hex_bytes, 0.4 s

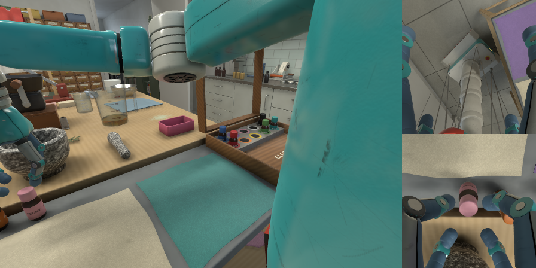R -318 199 254, -1 100 -1, -100 -1 10, 42, tips 0 -28 123, 27 0 123, 0 28 123, -27 0 123. L -378 -17 -250, 0 100 -1, -86 0 52, 126, tips 0 73 123, 73 0 123, 0 -73 123, -73 0 123. Base. Head -60 24. Camera 1152, 0 41 91, 100 0 0

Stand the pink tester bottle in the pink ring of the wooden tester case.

7FB7FE946800800800A9E800800800800800800800800800800800800800800800800800800000800800800800800800800800800800800800800800800800800
